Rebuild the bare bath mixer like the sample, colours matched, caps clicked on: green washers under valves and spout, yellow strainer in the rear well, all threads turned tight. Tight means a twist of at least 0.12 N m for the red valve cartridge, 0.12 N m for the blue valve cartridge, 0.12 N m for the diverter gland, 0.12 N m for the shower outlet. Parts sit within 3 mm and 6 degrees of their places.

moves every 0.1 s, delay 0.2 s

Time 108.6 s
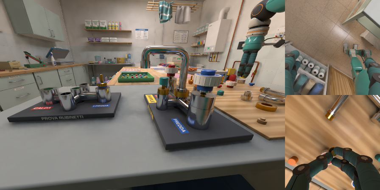C520 R612517366499600498432498427000t500493645i512510647m488504645e620443294 L395474207500600499579501562126t500575645i512426647m488426647e400440137 E462520

R437491491499502501500
R437491491
R438492491
R438491491499502501500
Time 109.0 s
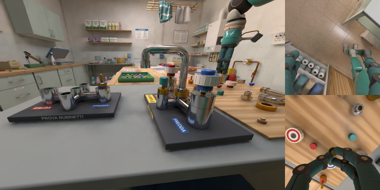C520 R585512362498600498430498428000t500493645i512510647m488504645e618443296 L395474207500600499579501562126t500575645i512426647m488426647e400440137 E462520

R437491491
R437491491
R437491491500501501500
R438491491500502501500
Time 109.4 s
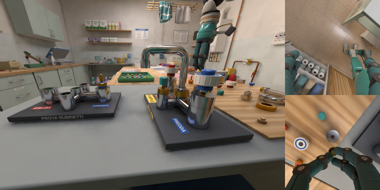C520 R557508358498600498429497430000t500493645i512510647m488504645e611444307 L395474207500600499579501562126t500575645i512426647m488426647e400440137 E462520

R438494491500502500500e463504531
R437498491500502500500e457501530
R437501491
R437504491500501501500t500504499i500492497
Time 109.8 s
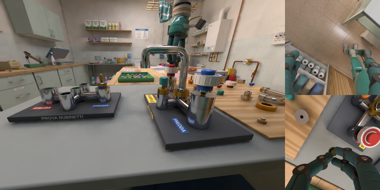C520 R530505354498600498427497431000t500493645i512510647m488504645e597446320 L395474207500600499579501562126t500575645i512426647m488426647e400440137 E462520

R437507491499501501500
R438507492500502501500
R438507491
R437507490500501500500e442503508
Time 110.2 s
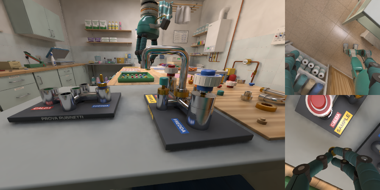C520 R502507350498600498426497433000t500492646i512510647m488504645e575448332 L395474207500600499579501562126t500575645i512426647m488426647e400440137 E462520

R437508491500501500500
R438507491500502501500
R441507492
R445506492500501501500
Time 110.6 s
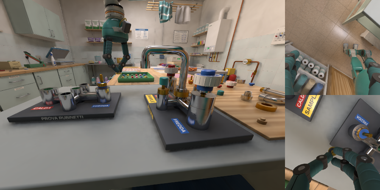C520 R475510346498600498425498434000t500492646i512510647m488504645e549450336 L395474207500600499579501562126t500575645i512426647m488426647e400440137 E462520

R454506493500501500500
R465505495
R478503497501501501500
hold
